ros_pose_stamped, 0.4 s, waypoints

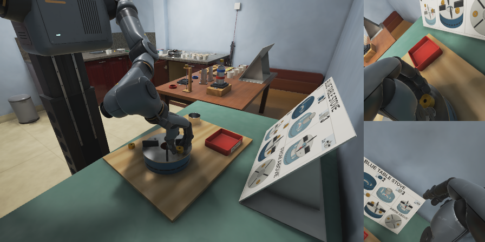R 598 69 558, 0 0 -100, 100 0 0, 96, tips 17 -13 122, 29 106 123, 6 107 125, -18 107 121. L 560 -19 89, -1 1 -100, -21 -98 0, 23, tips 17 -29 123, 25 -68 124, 6 -68 124, -14 -43 56. Camera 823 -385 424, -50 73 -47, 83 56 -1
right_pose: {position: {x: 0.5982, y: 0.0687, z: 0.5575}, orientation: {x: -0.707, y: -0.707, z: 0.000, w: 0.000}}
right_gripper: {position: 0.0960}
right_thumb: {thumb_x: 0.0168, thumb_y: -0.0127, thumb_z: 0.1219}
right_index: {index_x: 0.0291, index_y: 0.1059, index_z: 0.1235}
right_middle: {middle_x: 0.0056, middle_y: 0.1070, middle_z: 0.1246}
right_ring: {ring_x: -0.0180, ring_y: 0.1068, ring_z: 0.1211}
left_pose: {position: {x: 0.5596, y: -0.0192, z: 0.0885}, orientation: {x: -0.994, y: 0.108, z: 0.003, w: 0.002}}
left_gripper: {position: 0.0229}
left_thumb: {thumb_x: 0.0166, thumb_y: -0.0287, thumb_z: 0.1227}
left_index: {index_x: 0.0255, index_y: -0.0684, index_z: 0.1244}
left_middle: {middle_x: 0.0056, middle_y: -0.0677, middle_z: 0.1239}
left_ring: {ring_x: -0.0136, ring_y: -0.0429, ring_z: 0.0561}

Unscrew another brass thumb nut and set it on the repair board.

right_pose: {position: {x: 0.5983, y: 0.0689, z: 0.5576}, orientation: {x: -0.707, y: -0.707, z: 0.000, w: 0.000}}
left_pose: {position: {x: 0.5594, y: -0.0177, z: 0.1029}, orientation: {x: -0.896, y: 0.444, z: 0.003, w: 0.003}}
left_gripper: {position: 0.0244}
left_thumb: {thumb_x: 0.0166, thumb_y: -0.0261, thumb_z: 0.1227}
left_index: {index_x: 0.0253, index_y: -0.0682, index_z: 0.1243}
left_middle: {middle_x: 0.0056, middle_y: -0.0678, middle_z: 0.1240}
left_ring: {ring_x: -0.0136, ring_y: -0.0414, ring_z: 0.0606}
